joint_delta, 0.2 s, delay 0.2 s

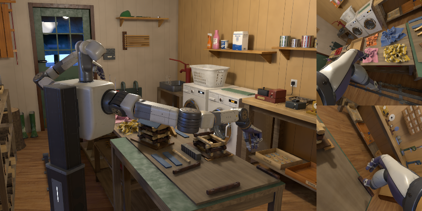R joints 37 82 -39 68 75 -48 -6, 516 -719 123, -4 -22 -97, 98 -20 1, 29, tips 15 25 124, 24 69 126, 6 69 126, -10 40 66, -21 39 60. L joints 106 76 -67 110 -94 94 -147, 480 380 401, 0 0 -100, -100 0 0, 96, tips 15 12 123, 21 -106 124, 4 -106 125, -13 -107 122, -28 -104 102. Torso joints 718. Base. Camera -917 -1132 685, 79 56 -23, 58 -82 0

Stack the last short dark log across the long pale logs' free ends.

R541429506334409487553501t500500500i500500500m500500500r500500500l500500500 L500499500499500500500500
